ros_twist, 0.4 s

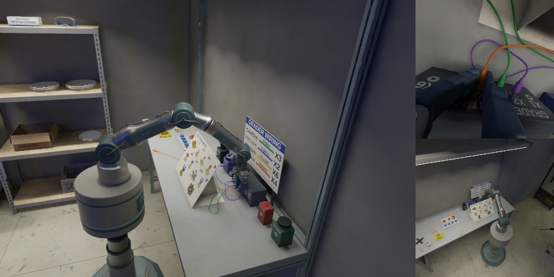R 713 59 54, -1 11 -99, -29 95 11, 11. Base. Camera 467 -1185 957, 4 90 -43, 100 -3 3

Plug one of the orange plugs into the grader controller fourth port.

twist: {linear: {x: 0.000, y: 0.000, z: 0.000}, angular: {x: 0.00, y: 0.00, z: 0.00}}
gripper: {position: 0.000}
cmd_vel: {linear: {x: 0.000, y: 0.000}, angular: {z: 0.000}}
